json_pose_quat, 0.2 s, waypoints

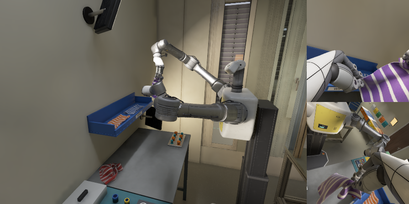R 609 -113 653, 17 -3 -98, -56 82 -12, 0, tips 17 43 135, 27 54 136, 6 54 136, -11 51 131. L 651 -22 541, 9 -87 -48, -100 -5 -8, 0, tips 17 -41 135, 24 -53 135, 7 -53 137, -11 -51 132. Base. Camera 216 1178 831, 31 -91 -28, -95 -32 -1
{"right": {"position": [0.609, -0.113, 0.653], "rotation": [0.077, -0.297, 0.951, -0.040], "gripper": 0.000, "thumb": [0.017, 0.043, 0.135], "index": [0.027, 0.054, 0.136], "middle": [0.006, 0.054, 0.136], "ring": [-0.011, 0.051, 0.131]}, "left": {"position": [0.651, -0.022, 0.541], "rotation": [0.325, 0.609, -0.607, 0.394], "gripper": 0.000, "thumb": [0.017, -0.041, 0.135], "index": [0.024, -0.053, 0.135], "middle": [0.007, -0.053, 0.137], "ring": [-0.011, -0.051, 0.132]}, "base": [0.000, 0.000, 0.000]}

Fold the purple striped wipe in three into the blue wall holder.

{"right": {"position": [0.610, -0.114, 0.650], "rotation": [0.072, -0.252, 0.965, -0.010], "thumb": [0.020, 0.067, 0.125], "index": [0.022, 0.040, 0.130], "middle": [0.006, 0.046, 0.132], "ring": [-0.011, 0.052, 0.131]}, "left": {"position": [0.651, -0.011, 0.551], "rotation": [0.273, 0.621, -0.641, 0.360], "thumb": [0.020, -0.067, 0.125], "index": [0.022, -0.041, 0.131], "middle": [0.006, -0.045, 0.132]}}
